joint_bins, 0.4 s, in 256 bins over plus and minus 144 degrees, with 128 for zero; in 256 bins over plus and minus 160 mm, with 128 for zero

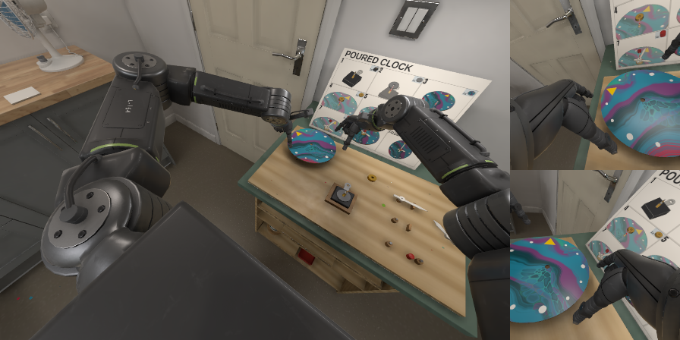R joints 82 3 -82 42 93 -54 6, 661 66 81, -21 20 -96, 82 57 -6, 61, tips 13 -11 103, 13 89 104, 5 37 62, -8 34 55, -18 33 50. L joints 99 55 -110 113 53 -66 111, 559 221 84, 12 -29 -95, -82 -57 7, 61, tips 13 11 103, 13 -89 104, 5 -37 63, -8 -33 56, -18 -33 50. Torso joints 681. Base. Camera 115 46 502, 48 35 -81, 59 -81 0

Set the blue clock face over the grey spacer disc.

128 125 129 122 129 127 124 192 128 128 128 128 128 128 128 128 128 128 128 128 128 128 128 127 128 128 128 127 129 128 193 128 128 128 128 128 128 128 128 128 128 128 128 128 128 128 128 128 128 128
